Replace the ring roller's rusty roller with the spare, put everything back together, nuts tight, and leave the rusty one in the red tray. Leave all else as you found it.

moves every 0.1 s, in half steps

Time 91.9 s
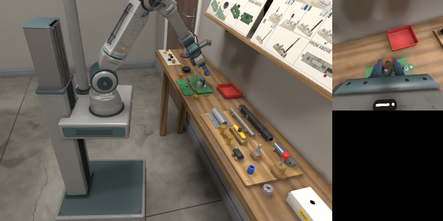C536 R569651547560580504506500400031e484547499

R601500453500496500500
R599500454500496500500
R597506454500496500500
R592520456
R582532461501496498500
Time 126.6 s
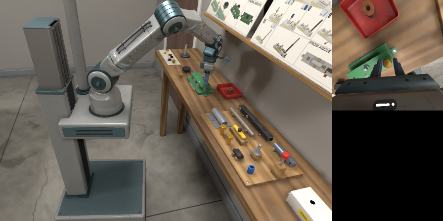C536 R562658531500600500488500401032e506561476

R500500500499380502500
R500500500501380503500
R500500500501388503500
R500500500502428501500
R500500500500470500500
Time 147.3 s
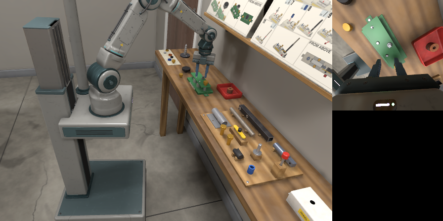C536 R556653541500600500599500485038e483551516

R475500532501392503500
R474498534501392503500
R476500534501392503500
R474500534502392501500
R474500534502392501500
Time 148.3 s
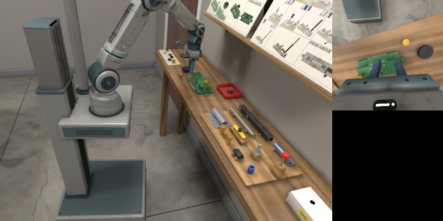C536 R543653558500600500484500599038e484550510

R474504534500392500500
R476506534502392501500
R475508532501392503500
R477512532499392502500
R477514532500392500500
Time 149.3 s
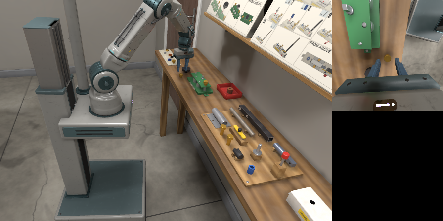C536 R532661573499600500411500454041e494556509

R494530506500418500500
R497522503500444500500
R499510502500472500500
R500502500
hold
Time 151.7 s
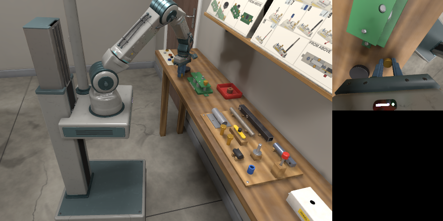C536 R532670574500600500432500427024e500561510

R504460499502458501500
R512442495500430500500
R520440492499410502500
R533444488499400502500
R546454481501396503500
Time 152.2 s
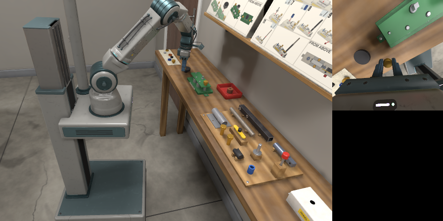C536 R536658572500600500486500401024e502560502

R554466477501396503500
R560478477499396502500
R562490476500398500500
R559502479500402500500
R541510484502426501500e535538478
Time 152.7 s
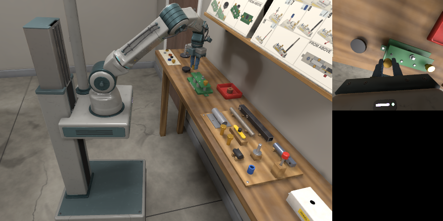C536 R551653567500600500568500427024e511568493

R520516492500454500500e523528487
R505512497500480500500
R500506500500492500500
hold
R500500500
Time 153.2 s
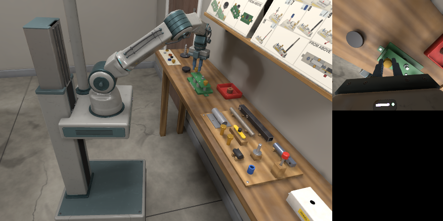C536 R554655566500600500582500443024e514572492

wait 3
R500504500
R500506500
R500510500
R500510500
R500510500
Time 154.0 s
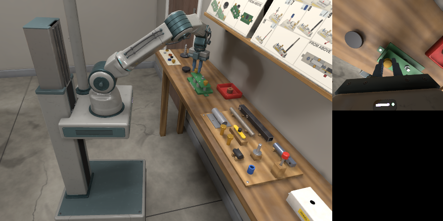C536 R553657566500600500582500443024e515573492

R501506498500508500500
R501504498500546500500
R501504498499588497500
R501504498499614497500
R501504498499620497500
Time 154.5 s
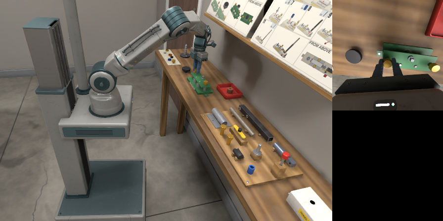C536 R553657566500600501536501407024e512570495

R501504498499622497500
R501504498499622497500
R501504498499622497500
R501504498498620499500
R501504498496620499500
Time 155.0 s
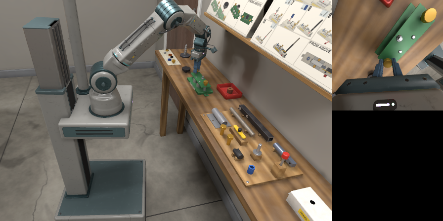C536 R553658566500600501438501422024e506564501

R501502498496622499500
R501502498496622499500
R501502498498620499500
R500502500498620499500
R500502500498620499500
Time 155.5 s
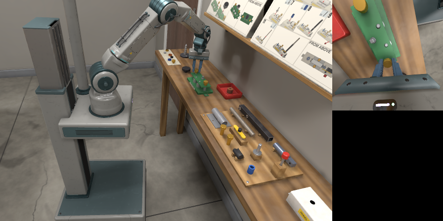C536 R553658565500600501401500515024e500561508

R500502500498620499500
R500502500498620499500
R500502500498620499500
R500502500498620499500
R500502500496620499500
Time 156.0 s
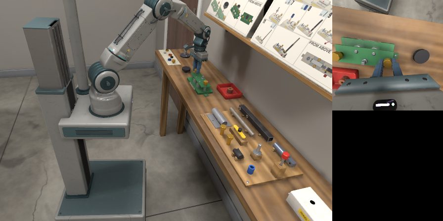C536 R553658565500600501464499593024e494559514

R500502500496618499500
R500502500496618499500
R500502500498620499500
R500500500498620499500
R500500500498620499500
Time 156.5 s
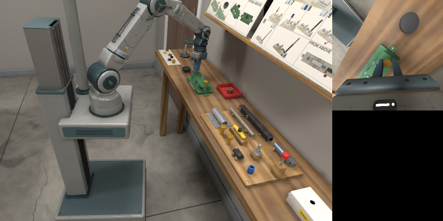C536 R554658565500600501562499579024e489558521

R500500500498620499500
R500500500498620499500
R500500500498618499500
R500500500498618499500
R498500499497620501500
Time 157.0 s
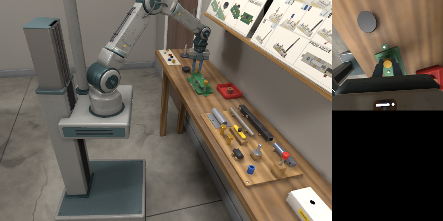C536 R554658565500600501599500487024e484559528

R498500499497620501500
R498500499497620501500
R498500499497612501500
R498500499498574499500
hold
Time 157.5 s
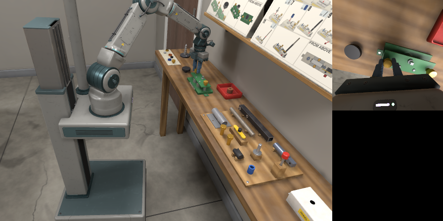C536 R554658565500600501556500417024e480561534

hold
hold
R498500499497498501510
R498500499497490501508
R500500500500452500500
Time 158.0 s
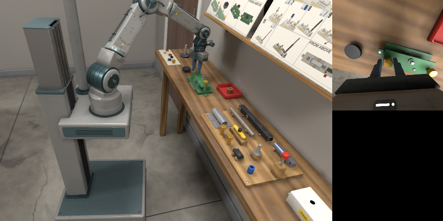C536 R553658565500600500559500420032e480561535

R503500499502410501500
R501500498502384501500
R501500498500380500500
R500498500500380500500
R500498500502382501500
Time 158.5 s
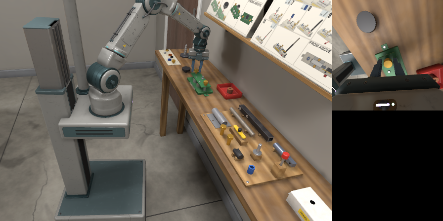C536 R553658565500600500600500506032e484559529

R500500500501382503500
R501500498501380503500
R501500498500380500500
R501498498502380501500
R500500500502382501500
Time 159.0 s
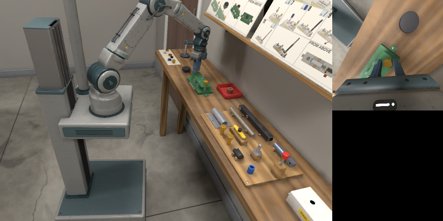C536 R553658565500600500546500589032e489558522

R500500500499382502500
R500500500499380502500e525502468
R500500500499380502500
R501500496501382503500
R500500500502382501500
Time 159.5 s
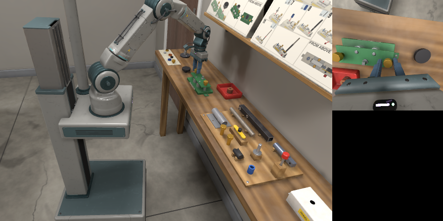C536 R554658565500600500447500585032e495559514

R500500500502380501500
R500500500499380502500
R501500498499380502500
R500500500501382503500
R501500498502382501500
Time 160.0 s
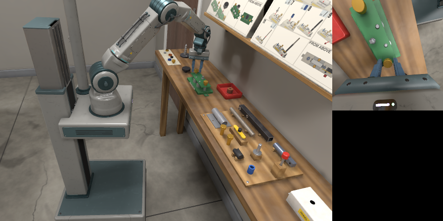C536 R554658565500600500400500497032e500561508

R500500500502380501500
R500500500500380500500
R500500500499380502500
R500500500499382502500
R501500498501382503500
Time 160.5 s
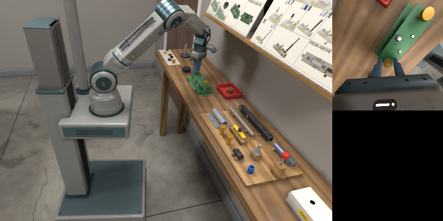C536 R554658565500600500452500413032e506564501

R501500498501380503500
R500500500501380503500
R500500500500380500500
R500500500502382501500
R500500500502382501500e528528473
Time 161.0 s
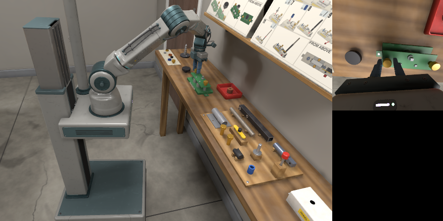C536 R553658565500600500551500414032e511569495

R500502500501388503500
R500500500499426502500
R500500500500470500500
R500500500
R500500500500500500482
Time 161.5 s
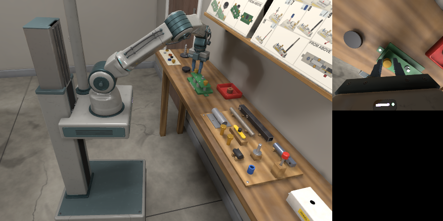C536 R554658565500600500582500443032e515573492

hold
hold
hold
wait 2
R501500498501548498500
R501500498499594497500
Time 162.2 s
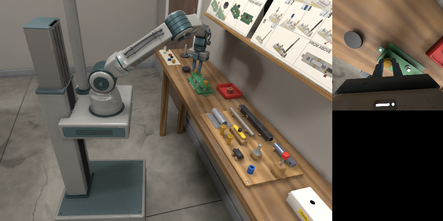C536 R553658566500600500577500436024e514572492

R501500498499620497500
R501500498499622497500
R501500498499620497500
R501500498499620497500
R501500498496620499500
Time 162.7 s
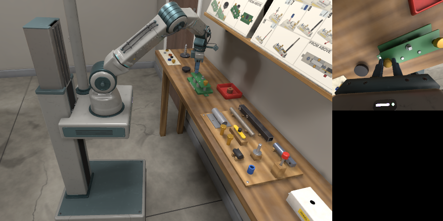C536 R553658566500600501483501401024e508566498

R501500498496622499500
R501500498496620499500
R501498498496620499500
R501498498496620499500
R501498498496620499500
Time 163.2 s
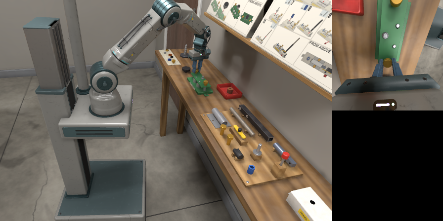C536 R553658566500600501406500465024e502562505

R501498498498620499500
R501498498498620499500
R501498498498620499500
R501498498498620499500
R501498498498622499500
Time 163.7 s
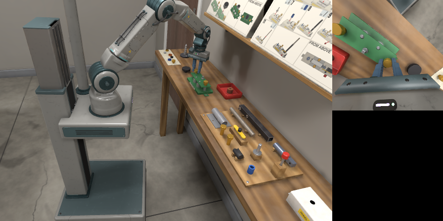C536 R554658566500600501423499564024e496559512

R501498498496622499500
R500498500496620499500
R500498500496620499500
R500498500499620497500
R500498500497620497500
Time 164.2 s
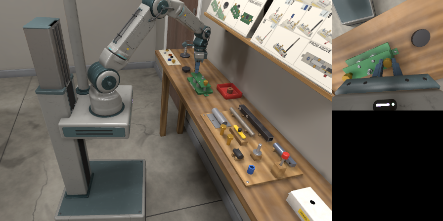C536 R554658565500600501517499599024e491558519

R500498500496620499500
R500498500498620499500
R500498500498620499500
R500498500498620499500
R500498500498620499500
